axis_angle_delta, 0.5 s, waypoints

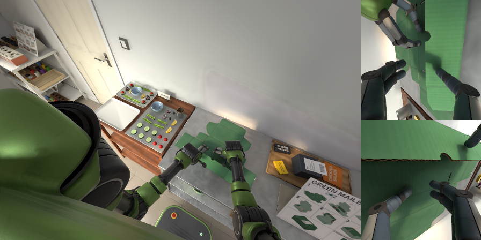R 573 11 892, 18 49 -85, -10 87 48, 36, tips 0 -27 145, 12 26 146, -12 26 146. L 508 103 938, 74 -23 -63, -60 19 -78, 60, tips 0 39 146, 12 -38 146, -12 -38 146. Base. Head 29 53. Camera 94 36 1814, 52 29 -80, 49 -87 0

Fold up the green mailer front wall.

right position: -1.0 0.0 -1.5; rotation: -0.07 0.99 0.07 1.7; gripper: 5.5; thumb: 0.0 -1.8 0.3; index: 0.0 0.0 0.0; middle: 0.0 0.1 0.0
left position: 0.3 0.4 -0.2; rotation: 0.37 -0.49 -0.79 0.2; gripper: 6.1; thumb: 0.0 0.1 0.0; index: 0.0 0.0 0.0; middle: 0.0 0.0 0.0
base: 0.0 0.0 0.0
